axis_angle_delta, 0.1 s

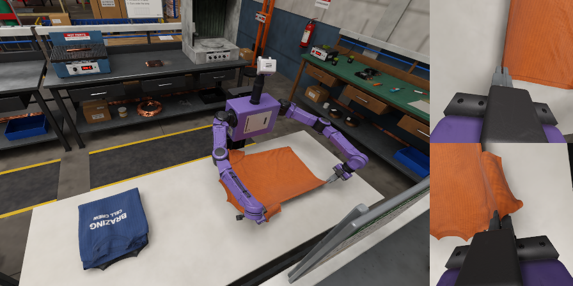R 635 -272 923, -15 50 -85, 98 0 -17, 7. L 608 279 917, -16 -38 -91, -99 0 17, 3. Base. Camera 994 -778 1909, -65 35 -67, 42 91 7

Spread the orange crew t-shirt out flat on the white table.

right position: -0.2 0.0 0.1; rotation: 0.11 -0.96 -0.25 0.2; gripper: 0.8
left position: -0.2 0.0 0.1; rotation: 0.46 -0.85 -0.25 0.1; gripper: 0.1
base: -0.1 0.0 0.0
